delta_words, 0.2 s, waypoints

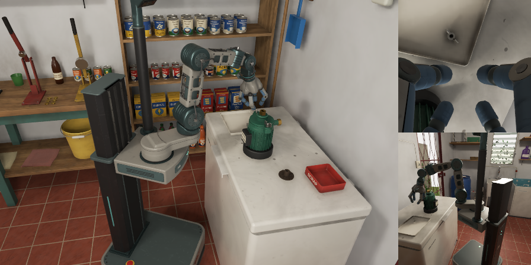R 295 738 1430, 28 94 19, 94 -22 -28, 48, tips 0 -33 157, 33 0 157, 0 33 157, -34 0 157. Base. Camera 927, 0 54 84, 100 -1 0

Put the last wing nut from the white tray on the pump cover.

R left 1 down 16 away 11 tipnear 2 ccw 9 open 1t500501500i501500499m500500500r501500500 B500500500
